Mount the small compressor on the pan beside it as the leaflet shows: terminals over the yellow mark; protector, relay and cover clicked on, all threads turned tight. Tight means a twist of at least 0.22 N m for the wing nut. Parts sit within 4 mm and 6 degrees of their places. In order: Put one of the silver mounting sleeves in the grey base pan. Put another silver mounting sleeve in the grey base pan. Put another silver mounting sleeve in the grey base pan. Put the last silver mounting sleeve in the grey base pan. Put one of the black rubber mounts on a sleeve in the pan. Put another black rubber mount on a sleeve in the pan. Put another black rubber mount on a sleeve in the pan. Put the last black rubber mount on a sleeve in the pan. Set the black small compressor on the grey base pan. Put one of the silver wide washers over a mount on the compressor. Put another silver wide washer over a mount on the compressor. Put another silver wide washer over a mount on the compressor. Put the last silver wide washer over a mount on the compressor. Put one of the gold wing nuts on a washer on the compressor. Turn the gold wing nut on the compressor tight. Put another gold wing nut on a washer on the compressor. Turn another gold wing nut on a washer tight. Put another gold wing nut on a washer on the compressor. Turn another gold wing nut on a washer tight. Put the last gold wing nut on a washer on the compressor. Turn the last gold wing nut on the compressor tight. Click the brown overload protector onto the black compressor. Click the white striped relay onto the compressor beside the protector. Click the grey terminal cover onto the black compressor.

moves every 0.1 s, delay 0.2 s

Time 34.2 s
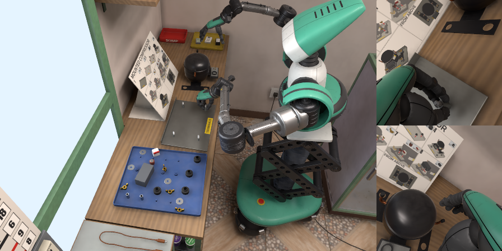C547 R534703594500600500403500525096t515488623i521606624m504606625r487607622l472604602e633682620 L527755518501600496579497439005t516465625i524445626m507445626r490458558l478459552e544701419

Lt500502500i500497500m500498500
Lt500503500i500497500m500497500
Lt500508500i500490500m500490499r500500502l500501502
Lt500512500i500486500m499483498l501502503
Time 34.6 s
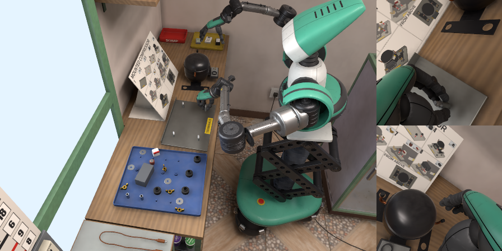C547 R534703594500600500403500525096t515488623i521606624m504606625r487607622l472604602e633682620 L527755518501600496579497439009t516467625i524443626m507443626r490458558l478459552e544701419

Li499487500m499486499r500501506l501503503
Lm500493500l501501504
Lr500501505
Ll500499503
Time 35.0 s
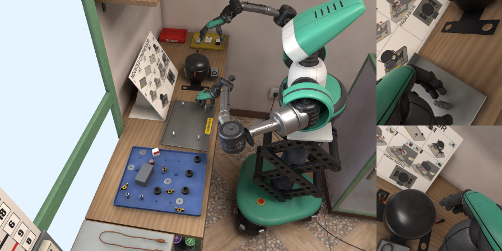C547 R535703594500600500403500525096t515488623i521606624m504606625r487607622l472604602e633682620 L527755518501600496579497439035t515478625i524429626m506427625r490459562l479462556e544701419

hold
Lr500500501
L499493498t500499500
L498480496e499488496
L493473486500499500500
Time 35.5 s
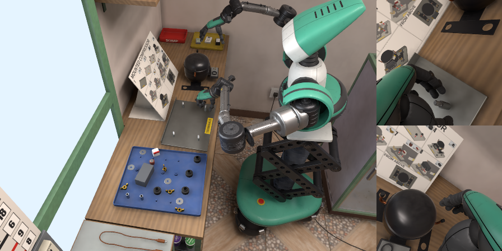C547 R535703594500600500403500525096t515488623i521606624m504606625r487607622l472604602e633682620 L527755518501600496579497439037t515479625i523428626m507427625r490460566l479461559e544701419

L484477471500497500500
L477485457500496500500
L474491451501496500500
L473495450501496500500e522493460
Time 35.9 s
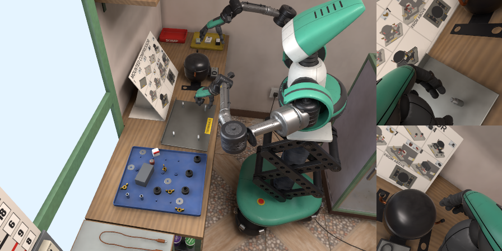C547 R535703594500600500403500525096t515488623i521606624m504606625r487607622l472604602e633682620 L524747513501600496580497441036t515479625i523428626m507427625r490459566l479461559e545696413

L473498450500496500500e523493464
L473499451500495500500e523494467
L473500450500495500500e524496470
L473500450500495500500
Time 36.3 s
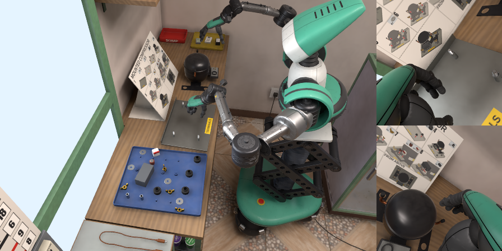C547 R534703594500600500403500525096t515488623i521606624m504606625r487607622l472604602e633682620 L513744493501600497584498445036t515479625i523428626m507427625r490459566l479461559e553694397

L472498450500496500500
L473500450500496500500
L473500450500495501500
L473500450500495501500
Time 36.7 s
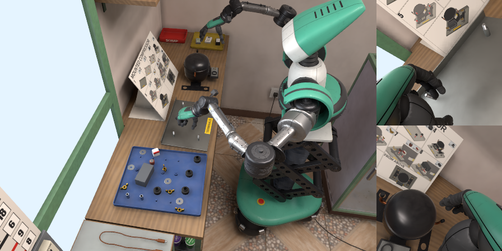C547 R534703594500600500403500525096t515488623i521606624m504606625r487607622l472604602e633682620 L502744473501600497587497451036t515479625i523428626m507427625r490459566l479461559e563692386

L473499450501496501500
L473499450501496500500
L473500450500495500500
L473499450500495500500
